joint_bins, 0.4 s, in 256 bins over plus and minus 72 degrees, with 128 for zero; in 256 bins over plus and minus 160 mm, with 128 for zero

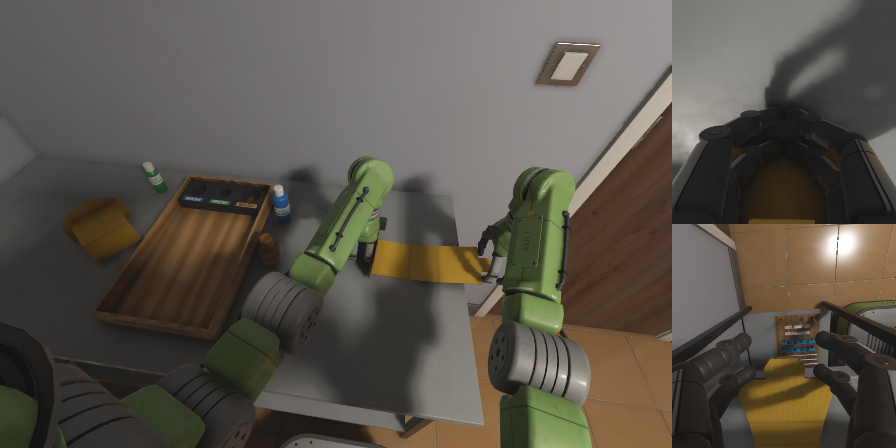R joints 12 8 62 37 128 137 -62, 568 -307 36, 0 0 -100, -100 5 -1, 60, tips 18 -38 147, 18 38 147, -18 38 147, -18 -38 147. L joints -21 21 49 33 46 -129 -116, 582 9 15, -1 0 -100, 100 -4 -1, 6, tips 19 10 147, 18 -12 147, -18 -11 147, -18 11 146. Torso joints 632. Base. Camera 110 9 675, 64 9 -76, 14 -99 0

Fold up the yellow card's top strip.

123 128 141 122 118 142 123 122 128 128 128 128 128 128 128 128 128 128 128 128 128 128 127 128 128 128 128 16 128 129 128 128 128 128 128 128 128 128 128 128 128 128 128 128
